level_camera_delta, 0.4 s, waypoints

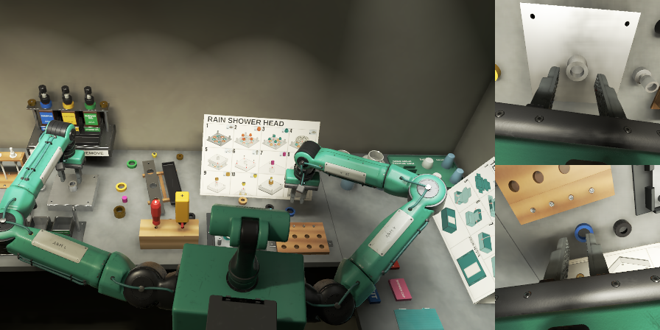R 285 1190 1101, 0 100 0, -100 0 5, 22. L -501 1222 1159, 0 100 -1, -100 0 5, 46. Base. Camera 1306, 6 69 72, 100 -9 0

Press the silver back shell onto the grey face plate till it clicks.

R500500500 L501508500500500500500 B500500500
